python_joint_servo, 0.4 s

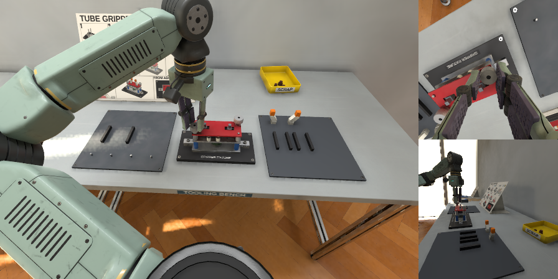R joints -66 104 65 115 66 106 154, 618 43 973, 0 0 -100, 48 88 0, 24. Torso joints 590. Base. Camera 236 1 1319, 68 1 -73, 1 -100 0
arm.servo_j([-1.159, 1.814, 1.141, 2.003, 1.155, 1.845, 2.686])
arm.gripper.move(0.024)
torso.move(0.590)
base.move(0.000, 0.000, 0.000)

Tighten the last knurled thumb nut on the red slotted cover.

arm.servo_j([-1.163, 1.824, 1.149, 2.004, 1.150, 1.832, 2.610])
arm.gripper.move(0.034)
